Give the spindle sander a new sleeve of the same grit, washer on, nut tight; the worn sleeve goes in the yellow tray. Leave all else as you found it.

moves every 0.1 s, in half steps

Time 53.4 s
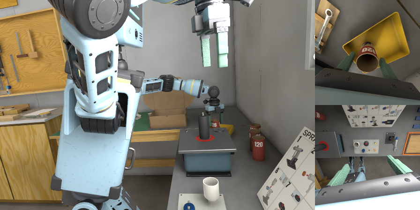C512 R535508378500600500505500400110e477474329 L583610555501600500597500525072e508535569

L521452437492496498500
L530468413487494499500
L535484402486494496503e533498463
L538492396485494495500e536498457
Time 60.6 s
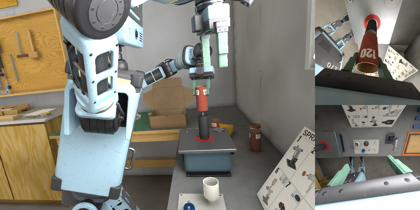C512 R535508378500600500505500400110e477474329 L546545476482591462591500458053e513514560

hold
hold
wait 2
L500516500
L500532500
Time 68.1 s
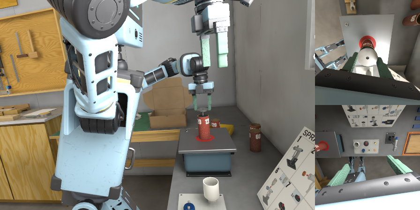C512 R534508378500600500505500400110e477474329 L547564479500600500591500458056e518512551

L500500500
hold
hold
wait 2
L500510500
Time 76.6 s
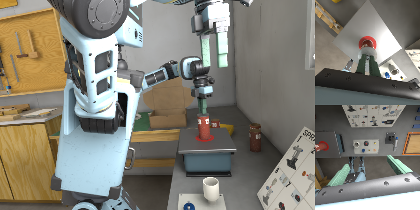C512 R534508378500600500505500400110e477474329 L547568479500600500532500405012e519516552

L500502500500608500500
L500502500500608500500
L500502500500608500500e503510499
L500502500499610502500
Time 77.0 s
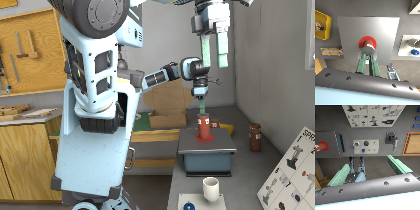C512 R535508378500600500505500400110e477474329 L547568479501600500453500412012e520519552

L500502500499610502500
L500502500500608500500e503510499
L498502499500610500500
L498502499500608500500
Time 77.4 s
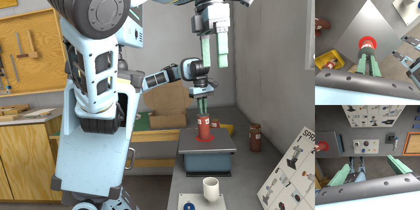C512 R535508378500600500505500400110e477474329 L547568479501600500403501474012e520521552

L500502500500608500500e501506498
L500502500499608502500
L500502500500610500500
L498502499500610500500
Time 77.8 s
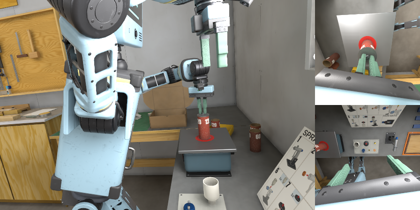C512 R534508378500600500505500400110e477474329 L547568479501600500415501553012e521524552

L498502499500610500500e503508499
L498502499500610500500
L498502499502610501500
L498502499502610501500e501508498
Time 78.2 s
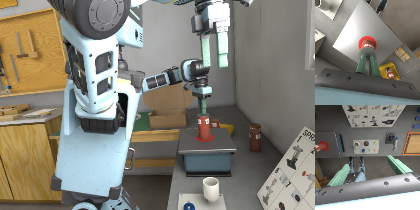C512 R535508378500600500505500400110e477474329 L547568479501600500481500598012e521526551

L498502499499610502500
L498502499499608502500
L498502499500608500500e503508499
L500502500500588500500
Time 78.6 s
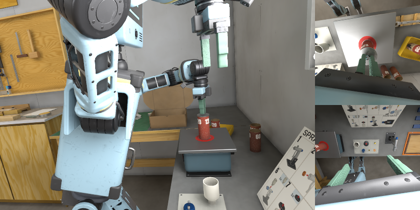C512 R535508378500600500505500400110e477474329 L547568479501600500557500582012e521527551

L500502500501552503500
L500502500502524501510
L500502500500508500500
hold
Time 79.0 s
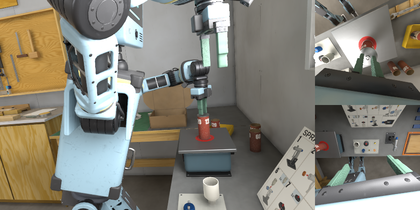C512 R535508378500600500505500400110e477474329 L547568479500600500570500571022e522528551

hold
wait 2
L500500500500452500500
L500500500500402500500e497488501
L500500500500384500500
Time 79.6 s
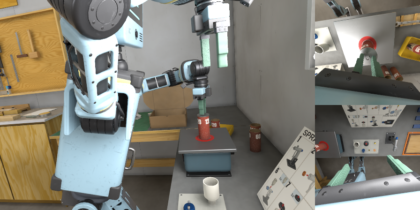C512 R535508378500600500505500400110e477474329 L547568479500600500541500591022e521527551

L500498500500384500500
L499502502500384500500e499492502
L500500500500384500500
L498500499500384500500
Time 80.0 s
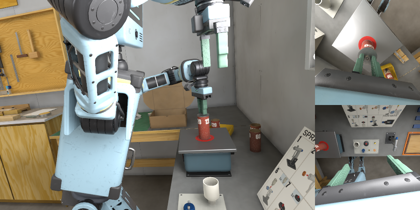C512 R535508378500600500505500400110e478474329 L547569479500600500456500590022e521526552

L500498500500384500500e498486499
L500500500502386501500
L500500500502384501500
L500500500500384500500e497488501
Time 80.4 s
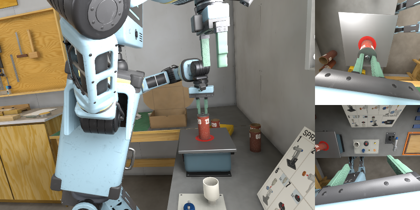C512 R534508378500600500505500400110e477474329 L547568479500600500403500524022e521523551

L500500500501384498500
L500500500501384498500
L500500500500384500500e497490501
L500500500500384500500
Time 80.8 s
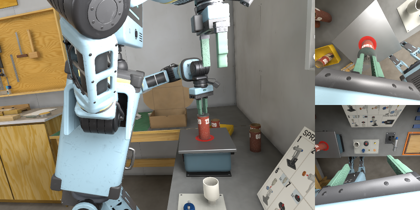C512 R534508378500600500505500400110e477474329 L547568479500600500419500441022e520521552

L500500500500384500500
L500500500500384500500e497486501
L500498500500384500500
L500500500500384500500
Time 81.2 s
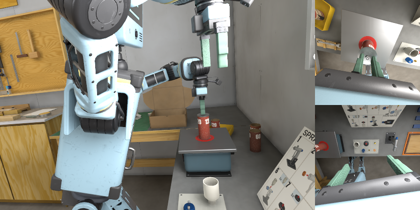C512 R535508378500600500505500400110e477474329 L547568479500600500492500400022e520518552

L500500500500384500500e496482498
L500500500500384500500
L500498500501384498500
L500500500500384500500
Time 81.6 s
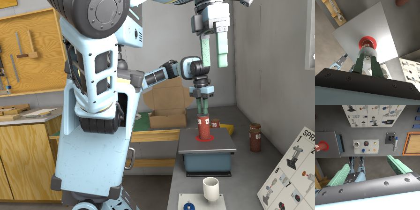C512 R534508378500600500505500400110e477474329 L547568479500600500572500430022e519515552

L500500500500392500478e496484498
L500500500500432500500
hold
hold
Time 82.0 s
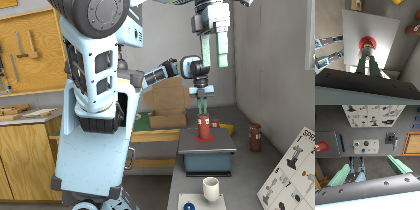C512 R535508378500600500505500400110e477474329 L547568479500600500597500475012e518513551

L498500499500500500500
hold
hold
L498500499500548500500
L498500499500596500500
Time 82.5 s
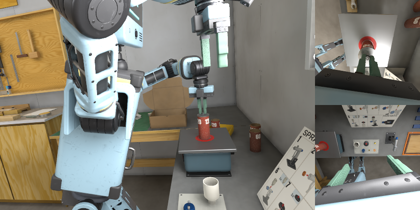C512 R535508378500600500505500400110e477474329 L547568479500600500588500453012e519513552

L498500499500614500500e504516502
L498500499499616502500
L498500499499616502500e502510501
L498500499500614500500
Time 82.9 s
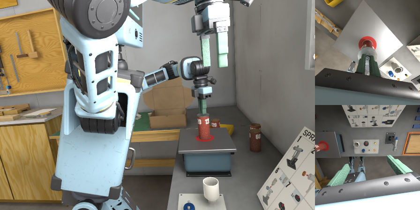C512 R535508378500600500505500400110e477474329 L547568479501600500522500402012e519517552

L498500499500616500500
L498500499499614502500
L498500499499614502500e503510499
L498500499499614502500
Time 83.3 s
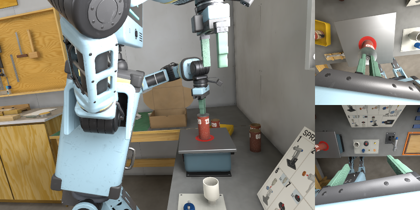C512 R535508378500600500505500400110e477474329 L547568479501600500440500420012e520519552

L498500499499614502500
L498500499500616500500e503510499
L500500500500616500500
L500500500499614502500
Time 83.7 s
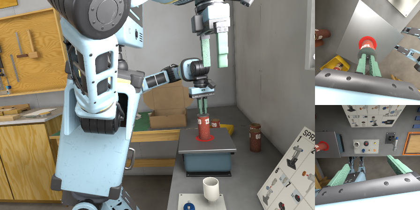C512 R535508378500600500505500400110e477474329 L547568479501600500400501493012e520522552

L500500500500614500500e501508498
L500500500500614500500
L500500500502614501500
L500500500502614501500
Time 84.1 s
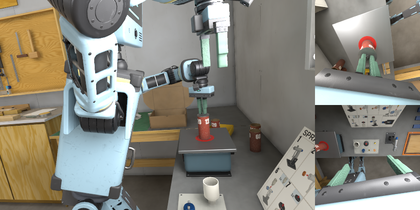C512 R535508378500600500505500400110e477474329 L547568479501600500430500571012e521525551

L500500500499614502500e503506499
L500500500499614502500
L500500500500614500500
L500500500500614500500e500506500
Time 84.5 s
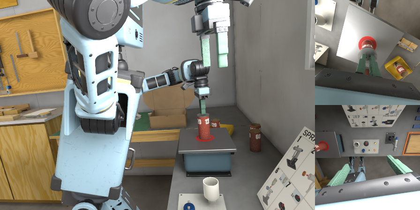C512 R535508378500600500505500400110e477474329 L547568479500600500508500600012e521527551

L500500500500614500500
L500500500500608500500
L500500500500574500500
L500500500500538500510
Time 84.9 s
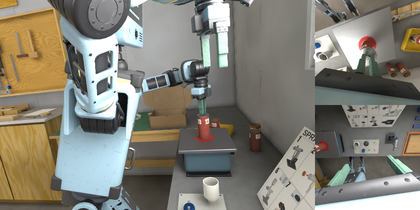C512 R535508378500600500505500400110e477474329 L547568479501600500567500574012e521528551

L500500500500514500500
hold
hold
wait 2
L500500500500452500500e499492502
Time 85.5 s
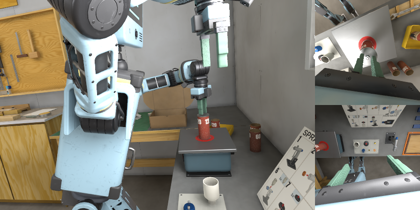C512 R535508378500600500505500400110e477474329 L547568479501600500567500575022e522529551

L500500500500404500500
L500500500500386500500e497488501
L500500500500384500500
L500500500500384500500
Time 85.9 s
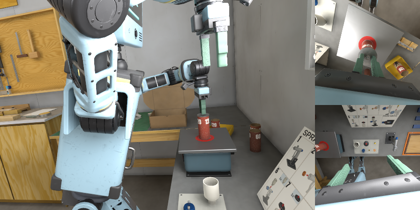C512 R534508378500600500505500400110e477474329 L547568479500600500488500599022e521526551

L500502500500384500500e499492502
L500498500500384500500
L498500499500384500500
L500500500500384500500e498486499
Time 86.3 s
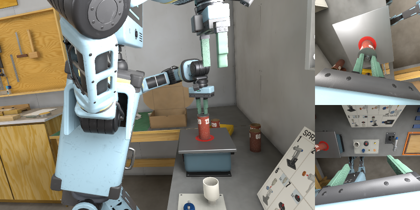C512 R534508378500600500505500400110e477474329 L547569479500600500416500554022e521525552

L500500500502384501500
L500498500500384500500
L500500500500384500500
L500500500500384500500e497486501
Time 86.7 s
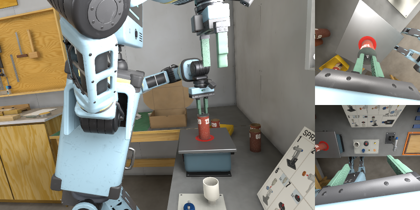C512 R535508378500600500505500400110e477474329 L547568479500600500404500471022e520523552

L500500500502384501500
L500500500500384500500
L500500500501384498500e497486501
L500500500500384500500
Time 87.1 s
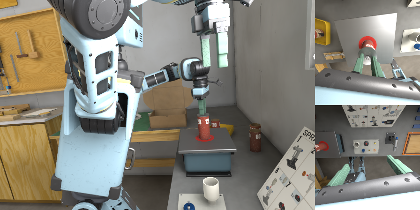C512 R535508378500600500505500400110e477474329 L547568479501600500461500408022e520520552

L500500500500384500500
L500498500500384500500e496484498
L500500500500384500500
L500500500500386500500
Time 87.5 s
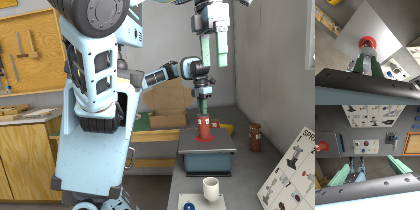C512 R534508378500600500505500400110e477474329 L547568479500600500545500411022e519517552

L500502500500384500500e498488499
L500500500500382500500
L498500499500392500478
L500498500500432500500
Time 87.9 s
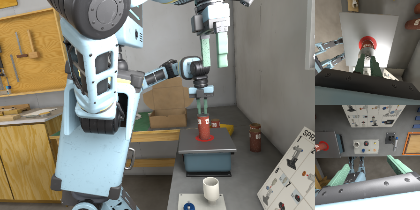C512 R535508378500600500505500400110e477474329 L547568479500600500596500471013e519514552

L500500500500476500500
hold
hold
hold
L500500500500548500500e500500500
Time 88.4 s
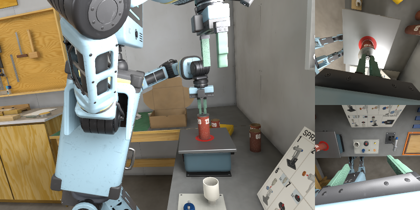C512 R535508378500600500505500400110e477474329 L547568479500600500596500472012e519514552

L500500500500596500500
L500500500500614500500
L500500500500614500500e502510501
L500500500500614500500
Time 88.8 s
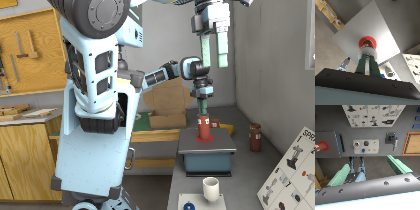C512 R534508378500600500505500400110e477474329 L547568479500600500542500409012e519516552

L500500500500616500500
L500500500500614500500
L500500500500614500500e503510499
L500500500500614500500
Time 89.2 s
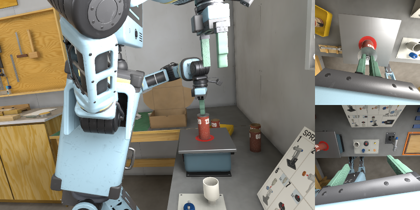C512 R535508378500600500505500400110e477474329 L547568479501600500459500409012e520519552

L500500500499616502500
L500500500499616502500e503510499
L500500500500616500500
L500500500500614500500
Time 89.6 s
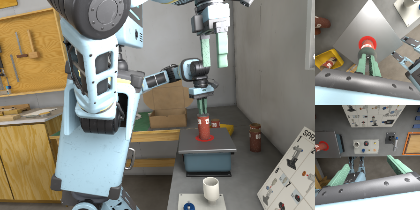C512 R535508378500600500505500400110e477474329 L547568479500600500404500473012e520522552

L500500500500616500500e501508498
L498500499500614500500
L498500499499614502500
L498500499499614502500e503508499
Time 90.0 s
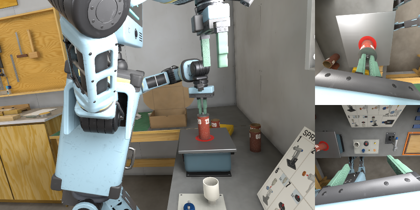C512 R535508378500600500505500400110e477474329 L547569479500600500416500554012e521524552

L498500499500616500500
L498500499500616500500
L498500499499614502500e501508498
L498500499499616502500
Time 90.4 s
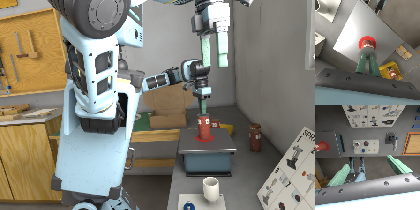C512 R535508378500600500505500400110e477474329 L547569479501600500487500599012e521526551

L498500499500616500500
L498500499500614500500e501504498
L498500499499608502500
L497500501499574502500
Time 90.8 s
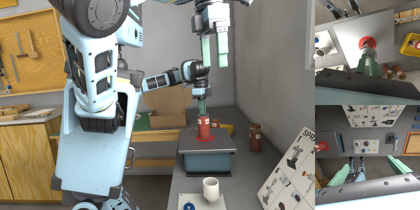C512 R535508378500600500505500400110e477474329 L547569479501600500563500578012e521527551

L497500501500538500510
hold
hold
L500500500499500502500
